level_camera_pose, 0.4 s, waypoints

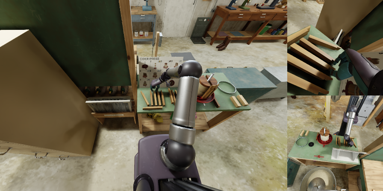R 104 727 594, -1 100 0, -100 -1 -3, 8, tips 15 30 125, 16 63 126, 7 43 74, -10 40 66, -21 39 59. Base. Camera 772, 0 81 59, 100 0 0
R526682398499600500400499497008t500500500i500500500m500500500r500500500l500500500 B500500500

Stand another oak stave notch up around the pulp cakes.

R526687398499600500400499497000t500506500i501491500l500500499
